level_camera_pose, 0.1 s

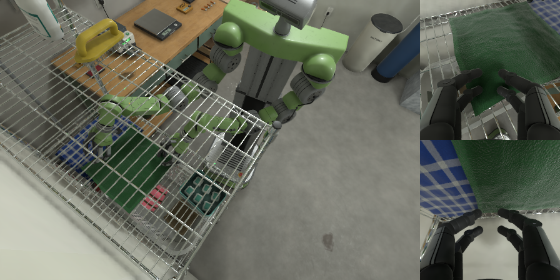R -426 891 384, -42 78 -46, 74 0 -67, 28, tips 18 -22 147, 18 22 147, -18 22 147, -18 -22 147. L -140 934 401, -61 71 -36, -50 0 87, 28, tips 18 22 147, 18 -22 146, -18 -22 146, -18 22 146. Camera 2078, 6 88 47, 100 -7 0
R393723346458578454574500433028t500500500i500500500m500500500r500500500 L465734350439571464450500587028t500500500i500500500m500500500r500500500

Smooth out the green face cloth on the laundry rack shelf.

R394723346458578454574500433027i500501500m500501500r500499500 Lt500500499
